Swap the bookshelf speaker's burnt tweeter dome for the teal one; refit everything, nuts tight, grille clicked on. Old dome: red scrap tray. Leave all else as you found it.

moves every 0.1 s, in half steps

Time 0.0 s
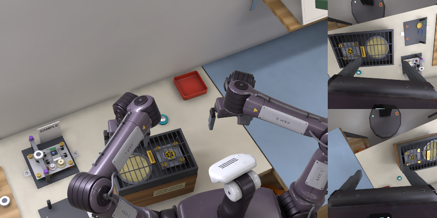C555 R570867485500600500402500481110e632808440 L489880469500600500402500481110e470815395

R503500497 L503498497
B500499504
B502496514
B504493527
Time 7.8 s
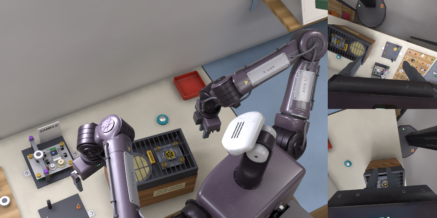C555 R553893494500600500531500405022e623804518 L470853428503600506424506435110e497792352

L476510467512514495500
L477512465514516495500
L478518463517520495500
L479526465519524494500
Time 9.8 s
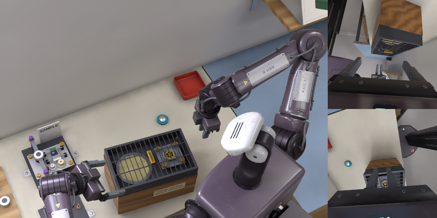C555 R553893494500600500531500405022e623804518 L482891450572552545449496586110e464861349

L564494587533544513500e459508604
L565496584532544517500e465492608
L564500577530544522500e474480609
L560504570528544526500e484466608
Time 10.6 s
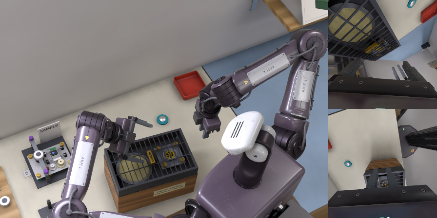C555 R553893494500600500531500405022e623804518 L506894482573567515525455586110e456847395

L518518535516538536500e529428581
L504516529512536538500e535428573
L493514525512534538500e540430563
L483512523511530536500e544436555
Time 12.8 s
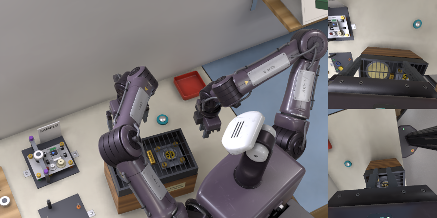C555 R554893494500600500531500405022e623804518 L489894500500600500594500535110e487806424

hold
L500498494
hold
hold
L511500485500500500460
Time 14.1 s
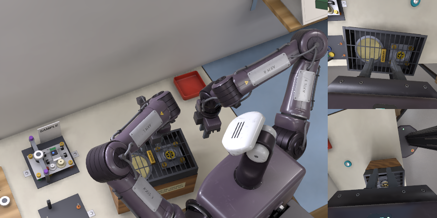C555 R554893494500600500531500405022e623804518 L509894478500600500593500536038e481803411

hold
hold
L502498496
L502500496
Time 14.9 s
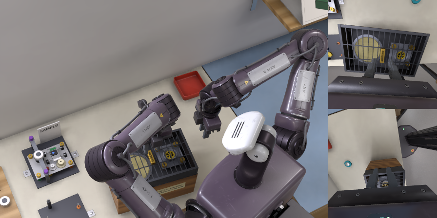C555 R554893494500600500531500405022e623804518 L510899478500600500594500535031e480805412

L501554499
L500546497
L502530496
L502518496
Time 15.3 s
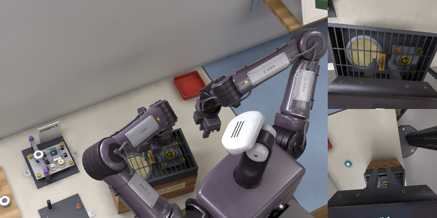C555 R553893494500600500531500405022e623804518 L510909478500600499594500535031e478810416

hold
hold
L500498497501500501469
hold
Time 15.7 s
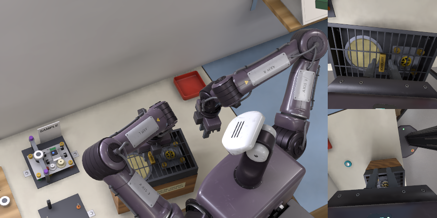C555 R554893494500600500531500405022e623804518 L510910478500600500594500534031e478810417

hold
hold
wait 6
L501500499
hold
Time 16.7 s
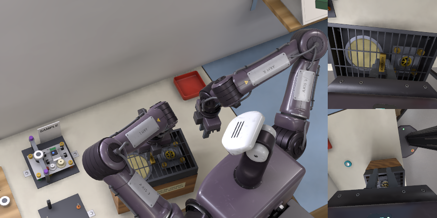C555 R554893494500600500531500405022e623804518 L510910478499600500594501535014e478810417

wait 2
L501494499
L501490499
L501484499
L501480499
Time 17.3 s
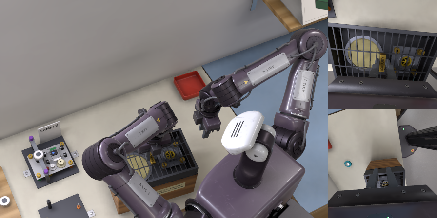C555 R553893494500600500531500405022e623804518 L510910478499600500594501534014e478810416

L501476499
L503472497
L502472496
L500492494
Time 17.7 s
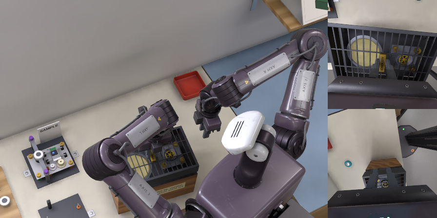C555 R554893494500600500531500405022e623804518 L510907478500600500594500535015e478809415

L499498499
L499498499
hold
hold
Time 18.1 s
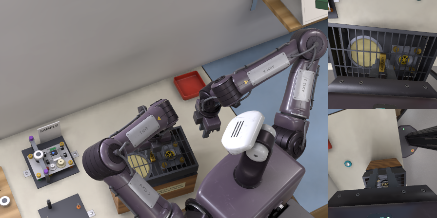C555 R553893494500600500531500405022e623804518 L510907478500600500594500535014e478809415

L503496495
L503496495
hold
hold
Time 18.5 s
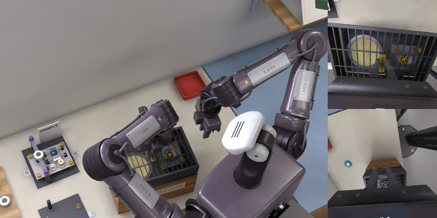C555 R554893494500600500531500405022e623804518 L510907477500600500594500534014e478809415

L500482497e505490493
L499466496e506482486
L489454491e504480478
L473454484e498482467
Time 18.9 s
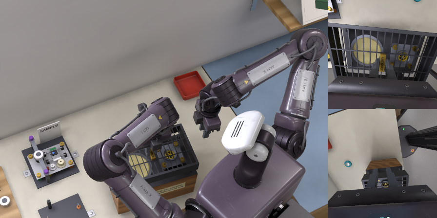C555 R554893494500600500531500405022e623804518 L509901477500600500594500534014e479805412

L443470475e486492457
R498498494 L416488465e476502446
R487502488 L400496460e474506443
R474504480 L396498459e479506446
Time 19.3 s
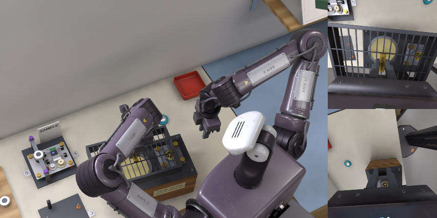C555 R553894493500600500531500405022e621804518 L492897471500600500594500534014e474805400

R455506470 L397498460e483506451
R443510460 L402498459500500500500e486506457
R435514454 L404496462e489506464
R432514451 L413496465e492508473
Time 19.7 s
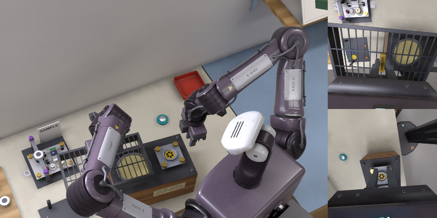C555 R540896485500600500531500405022e605800516 L469898462500600500594500534014e471807389

R432514454 L436496474e494506484
R436516455 L463494482e498502494
R446528460 L485494492
R455538468
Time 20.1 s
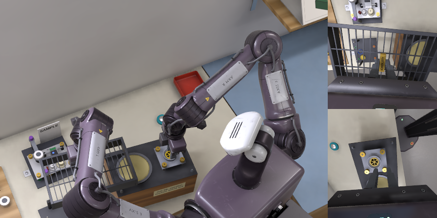C555 R525901475501600500531500405022e586801511 L459898458500600500594500534014e470807386

R474538483
R493530495
R503516497
R504504499
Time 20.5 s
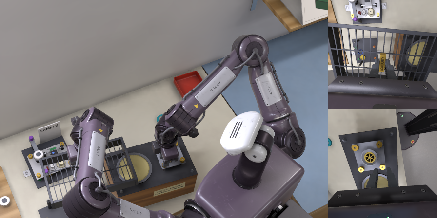C555 R521908473500600500531500405022e579804510 L459898458500600500594500534014e470807386

hold
R504498499500502500500
hold
hold
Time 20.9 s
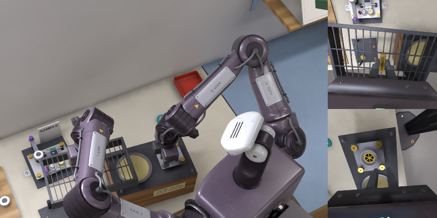C555 R521908473500600500530500405022e578804510 L459898458500600500594500534014e470807386

hold
hold
L506496500
R506498500 L507494505
hold
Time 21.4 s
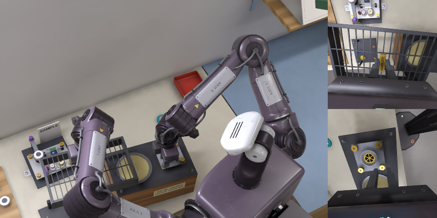C555 R521908473500600500530500405022e579804510 L459897459500600500594500534014e470807386

R504500502
hold
hold
R504510499e495502497 L504496499
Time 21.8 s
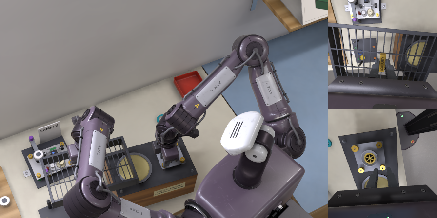C555 R521908473500600500530500405022e579804510 L459897459500600500594500534014e470807387

R504524496e486508499
R503528497e483512502
R503526500
R504514502
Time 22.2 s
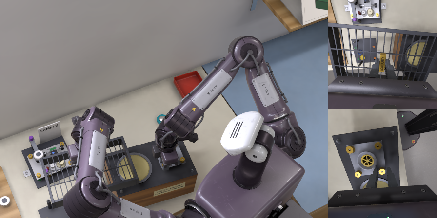C555 R521914473500600500530500405022e576806510 L459898459500600500594500534014e470807386

hold
R504498499
R504498499500500500478
hold
hold
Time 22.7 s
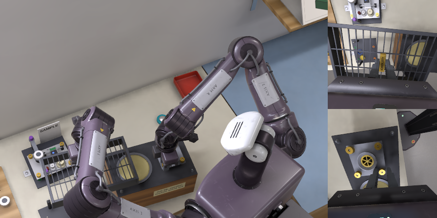C555 R522914473500600500530500405022e576807510 L459897459500600500594500534014e470807386

hold
hold
hold
hold
hold
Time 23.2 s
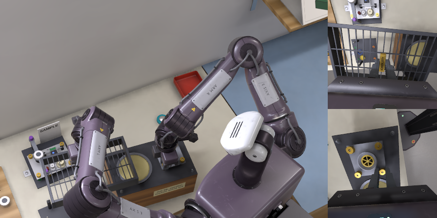C555 R521914473500600500530500405015e576807510 L459898459500600500594500534014e470807386

R503500497500454500500
R503500497499408501500e501482483
R503500497499392501500
R503500497500400500510
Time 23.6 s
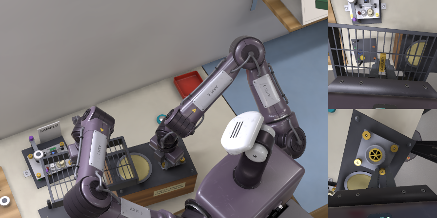C555 R521914473500600500582500443015e576803507 L459897459500600500594500534014e470807386

R504500499500438500506
hold
hold
hold
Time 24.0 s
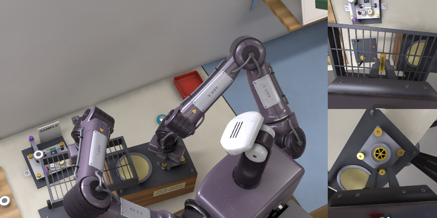C555 R521914473500600500591500458021e576802506 L459898459500600500594500534014e470807386

hold
R504498502
R511498509
R516498509e512496505
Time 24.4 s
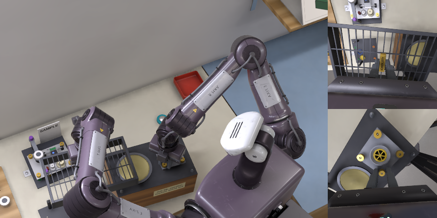C555 R522914474500600500591500458021e577802506 L459898459500600500594500534014e470807386

R504498480e491498490
R487498453e467502475
R485498468
R490498506
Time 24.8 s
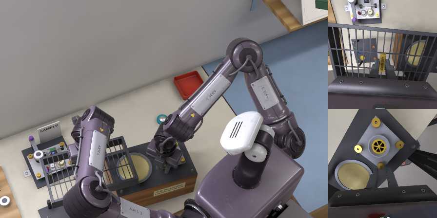C555 R520914469500600500591500458021e574802503 L459898459500600500594500534014e470807386

R505498539
R523500549
R525500531500500503500
R521500497
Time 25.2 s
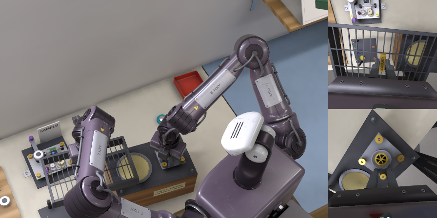C555 R523914476500600500591500458021e579802507 L460897460500600500594500534014e470807387

R501498459
R481498439e459500469
R481498461
R490498504
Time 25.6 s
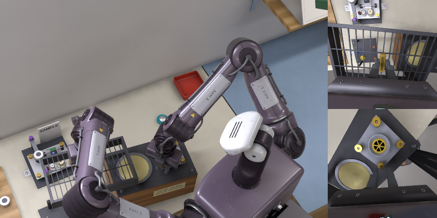C555 R519914469500600500591500458021e574802503 L459897458500600500594500534014e470807386

R508498542
R522500552
R526500533
R520500498
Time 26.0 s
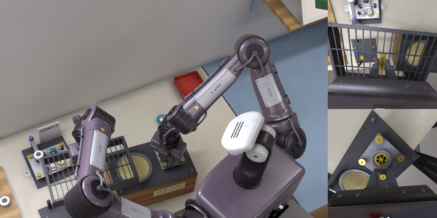C555 R523914476499600500591500458022e579802507 L460898460500600500594500534014e470807387

R500500457
R482498438e459502469
R481498463
R490498506
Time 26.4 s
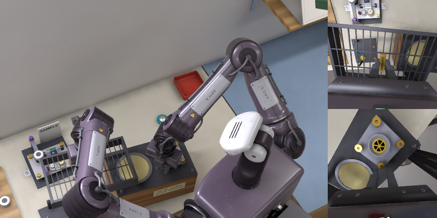C555 R520914469500600500591500458021e574802503 L459898459500600500594500534014e470807386

R508498542
R524500551
R525500531
R520500495
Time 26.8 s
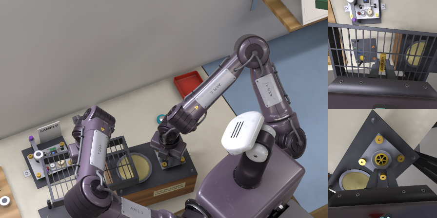C555 R523914476500600499591500458021e579802507 L460897459500600500594500534014e470807387

R500498457
R482498438e461502471
R481498463e472502477
R490498506
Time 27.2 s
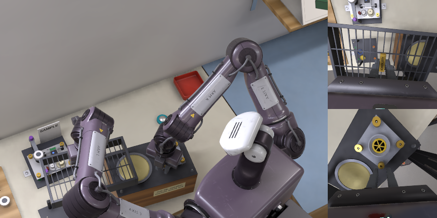C555 R519914469500600500591500458021e574802503 L459898458500600500594500534014e470807386

R508498542
R524500551
R525500531
R520500495
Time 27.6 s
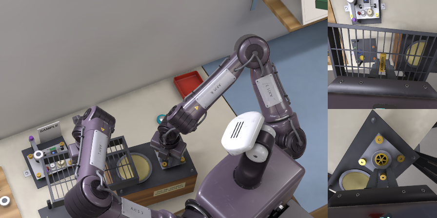C555 R523914476500600500591500458021e579802507 L460898460500600500594500534014e470807387

R500498457
R481498439e459502472
R482498465e470502478
R490498506
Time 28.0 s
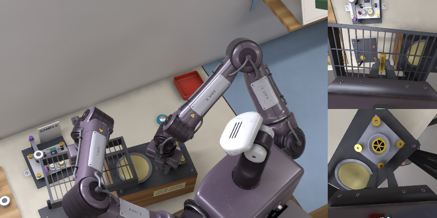C555 R519914469500600501591500458021e574801503 L459897458500600500594500534014e470807386

R501498528
R512500529
R515500516
R511500501
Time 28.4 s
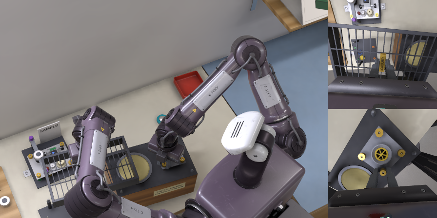C555 R521914474500600500591500458021e576802505 L460898460500600500594500534014e470807387

hold
hold
hold
R506498500500500500479
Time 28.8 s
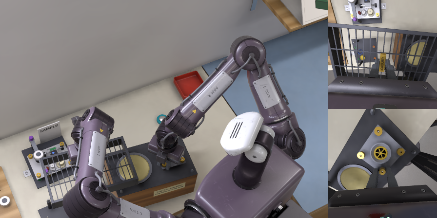C555 R521914473500600500591500458021e576802505 L459897459500600500594500534014e470807386

hold
hold
hold
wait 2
R504498499
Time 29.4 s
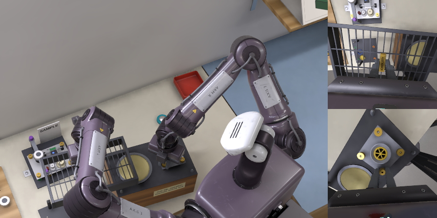C555 R521914473500600500591500458015e576802505 L459898459500600500594500534014e470807386

R504494499
R503492500
hold
hold
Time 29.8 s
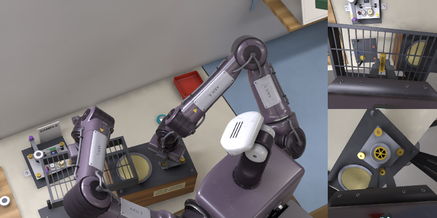C555 R521913473500600500591500458015e577801505 L459897459500600500594500534014e470807386

hold
R504488499
R504476496500502500500
R497474481500510500500
